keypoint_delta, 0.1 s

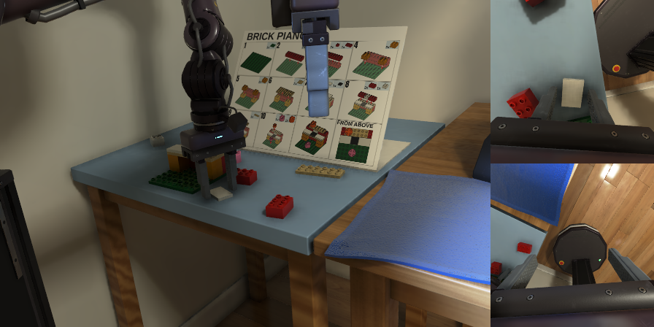R 71 120 534, 0 100 0, -11 0 -99, 110. L -83 352 821, 0 100 0, -85 0 -53, 47. Base. Camera 1129, -3 35 94, 100 9 0

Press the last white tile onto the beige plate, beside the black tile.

R500500500 L500502500534500521466500479 B500500500
